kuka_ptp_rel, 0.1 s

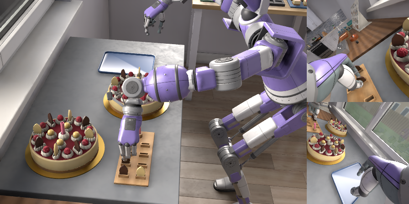R joints 138 65 -84 128 -101 74 -134, 477 -172 973, 0 0 -100, 94 34 0, 25, tips 15 19 125, 15 75 126, 6 43 74, -10 40 66. L joints 138 46 -121 61 71 -79 98, 633 480 854, 0 0 -100, -18 -98 0, 4, tips 15 -33 125, 16 -60 126, 6 -44 74, -10 -40 66. Torso joints 303. Base. Camera 678 1414 1756, -11 -80 -59, -99 10 4

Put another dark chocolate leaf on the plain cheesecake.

R: GRIP(24.6)
L: PTP_REL {A1 -0.16, A2 0.05, A3 0.03, A4 0.02, A5 -0.07, A6 0.12, A7 0.08}
L: GRIP(0.0)
L: SET_thumb({thumb_x 0.0, thumb_y -1.1, thumb_z 0.0})
L: SET_index({index_x 0.3, index_y 2.0, index_z 0.1})
